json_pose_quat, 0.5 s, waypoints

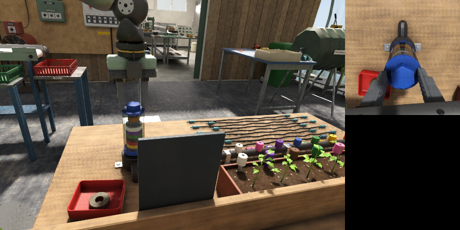R 667 -244 197, 0 0 -100, 100 9 0, 46. Camera 638 -741 397, 24 87 -42, 97 -24 6
{"arm": {"position": [0.667, -0.244, 0.197], "rotation": [0.002, 0.673, 0.740, -0.001], "gripper": 0.046}}

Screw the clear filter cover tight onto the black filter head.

{"arm": {"position": [0.667, -0.244, 0.196], "rotation": [0.002, 0.671, 0.741, -0.001], "gripper": 0.006}}
